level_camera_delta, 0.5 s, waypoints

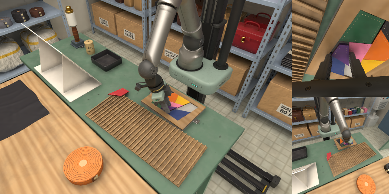R 89 686 632, 40 91 -6, 18 -1 98, 33. Base. Camera 1481, -1 70 71, 100 2 0

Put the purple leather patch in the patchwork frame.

R499504501500500500496 B500500500
